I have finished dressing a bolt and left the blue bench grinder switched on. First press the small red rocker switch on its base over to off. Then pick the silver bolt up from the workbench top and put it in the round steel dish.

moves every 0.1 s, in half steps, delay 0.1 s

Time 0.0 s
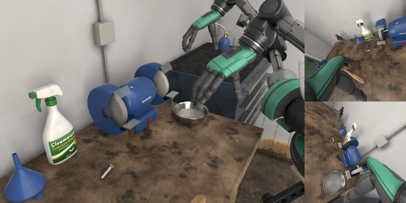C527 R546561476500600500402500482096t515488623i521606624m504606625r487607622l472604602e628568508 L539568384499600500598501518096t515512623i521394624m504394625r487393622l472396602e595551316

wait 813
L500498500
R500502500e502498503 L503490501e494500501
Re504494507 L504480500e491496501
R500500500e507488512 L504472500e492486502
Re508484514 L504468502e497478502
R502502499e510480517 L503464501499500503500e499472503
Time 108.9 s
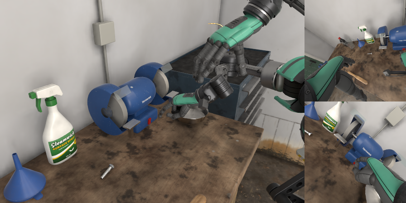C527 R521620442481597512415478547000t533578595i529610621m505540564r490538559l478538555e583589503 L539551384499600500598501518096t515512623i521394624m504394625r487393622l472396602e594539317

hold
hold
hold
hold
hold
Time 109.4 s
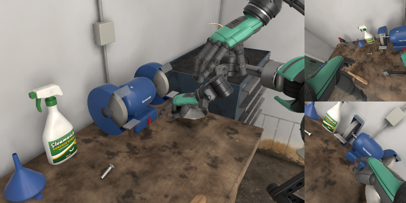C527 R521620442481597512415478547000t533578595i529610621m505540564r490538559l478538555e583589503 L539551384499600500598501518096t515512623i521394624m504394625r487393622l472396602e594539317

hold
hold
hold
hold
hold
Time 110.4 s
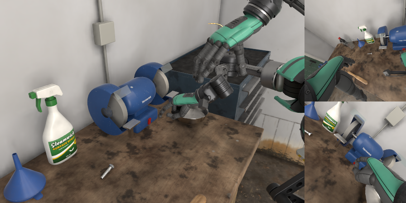C527 R521620442481597512415478547000t533578595i529610621m505540564r490538559l478538555e583589503 L539551384499600500598501518096t515512623i521394624m504394625r487393622l472396602e594539317

hold
hold
hold
hold
hold
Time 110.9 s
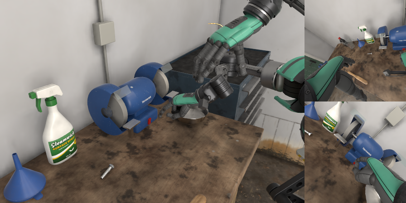C527 R521620442481597512415478547000t533578595i529610621m505540564r490538559l478538555e583589503 L539551384499600500598501518096t515512623i521394624m504394625r487393622l472396602e594539317

hold
hold
hold
hold
hold
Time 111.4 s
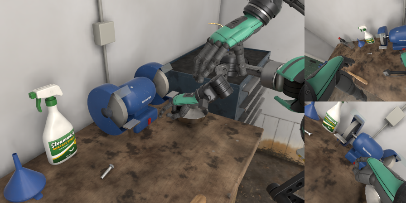C527 R521620442481597512415478547000t533578595i529610621m505540564r490538559l478538555e583589503 L539551384499600500598501518096t515512623i521394624m504394625r487393622l472396602e594539317

hold
hold
hold
hold
hold
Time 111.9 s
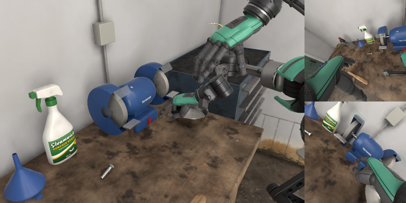C527 R521620442481597512415478547000t533578595i529610621m505540564r490538559l478538555e583589503 L539551384499600500598501518096t515512623i521394624m504394625r487393622l472396602e594539317

hold
hold
hold
hold
hold
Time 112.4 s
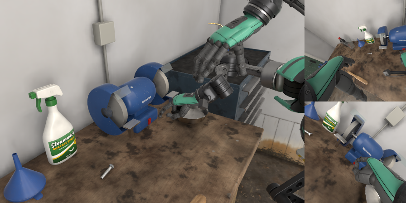C527 R521620442481597512415478547000t533578595i529610621m505540564r490538559l478538555e583589503 L539551384499600500598501518096t515512623i521394624m504394625r487393622l472396602e594539317

hold
hold
R498512504504504507500
R494526510508508514500
R491538517514512520500
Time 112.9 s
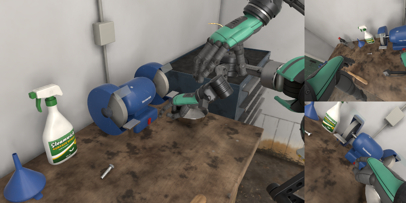C527 R520621442480597513416476548000t533578595i529610621m505540564r490538559l478538555e583589503 L539551384499600500598501518096t515512623i521394624m504394625r487393622l472396602e594539317

R488544519516514523500 L500500500
R488548519516514527500
R486548520515512526500
R482540520512510521500
R477530521507506512500
